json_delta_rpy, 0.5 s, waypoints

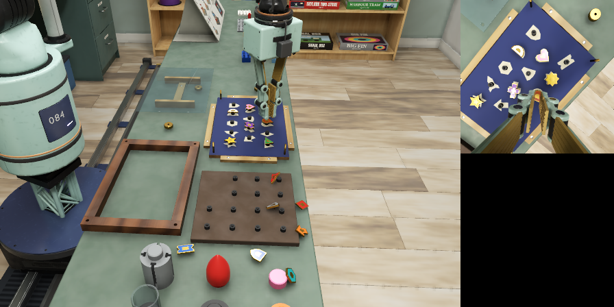R 792 132 59, 0 0 -100, 58 82 0, 11. Base. Camera 1082 -745 589, -33 73 -60, 91 42 0

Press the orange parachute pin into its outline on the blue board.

{"arm": {"position": {"x": -0.1, "y": -0.2, "z": -9.5}, "rotation": {"roll": -0.3, "pitch": 0.1, "yaw": 0.0}, "grip": 0.05}, "base": {"forward": 0.1, "left": 0.0, "turn_left": 0.0}}
